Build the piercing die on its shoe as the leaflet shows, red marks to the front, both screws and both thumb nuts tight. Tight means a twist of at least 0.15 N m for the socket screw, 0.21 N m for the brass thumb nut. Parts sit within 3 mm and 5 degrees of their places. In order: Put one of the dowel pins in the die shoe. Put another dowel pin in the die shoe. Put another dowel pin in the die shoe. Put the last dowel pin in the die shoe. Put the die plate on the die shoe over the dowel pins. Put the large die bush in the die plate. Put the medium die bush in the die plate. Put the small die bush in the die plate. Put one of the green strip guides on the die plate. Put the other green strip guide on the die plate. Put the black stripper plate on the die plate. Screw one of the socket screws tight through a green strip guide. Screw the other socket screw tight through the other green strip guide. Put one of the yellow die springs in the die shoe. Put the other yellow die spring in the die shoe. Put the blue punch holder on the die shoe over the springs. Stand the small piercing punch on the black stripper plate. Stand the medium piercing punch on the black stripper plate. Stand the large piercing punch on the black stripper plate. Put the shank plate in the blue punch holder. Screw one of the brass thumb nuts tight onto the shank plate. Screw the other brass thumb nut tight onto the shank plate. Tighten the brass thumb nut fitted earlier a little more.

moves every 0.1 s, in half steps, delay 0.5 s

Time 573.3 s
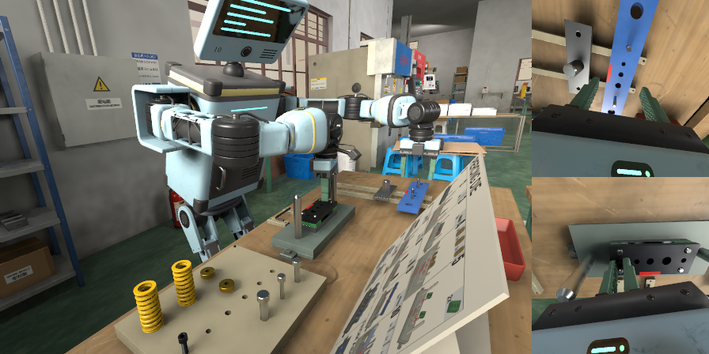C516 R539575439500600500449500414011e482519388 L622572468500600500580500440072e591514539

R502498498500616498500
R502498498500618498500e498510502
R502498498500618500500
R502498500500618500500
R502498500500618498500
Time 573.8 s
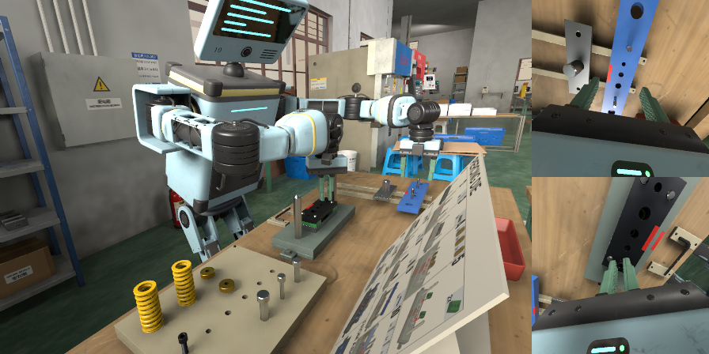C516 R539576439500600501400499509011e481522388 L622572468500600500580500440072e591514539

R502498500500616498500e498514502
R502498500500616500500
R502498500500618500500
R502498500500618500500
R502498500498616500500e499516506
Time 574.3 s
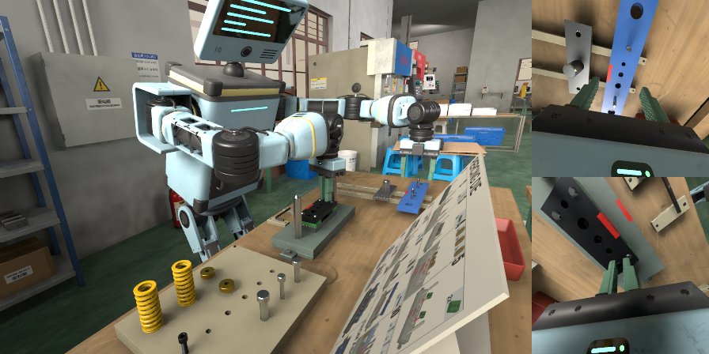C516 R539576439499600501465499594011e481527389 L622572468500600500580500440072e591514539

R502498500498616498500
R502498500500618498500
R502498500500618498500
R502498500500618500500e499520510
R502498500500612498500
